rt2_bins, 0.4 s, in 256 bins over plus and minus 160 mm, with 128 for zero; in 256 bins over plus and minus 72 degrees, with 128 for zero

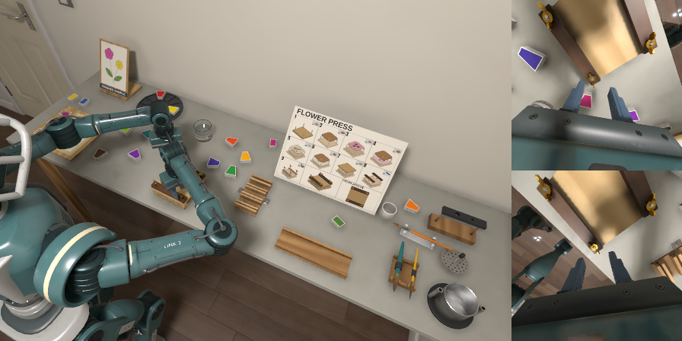R 436 -185 107, 0 0 -100, 88 -47 0, 43. L 562 -48 105, 1 0 -100, -66 76 0, 43. Base. Camera -47 -657 1046, 58 24 -78, 43 -90 4

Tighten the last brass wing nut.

0 110 84 177 128 128 128 92 113 172 177 128 129 128 92 128 128 128
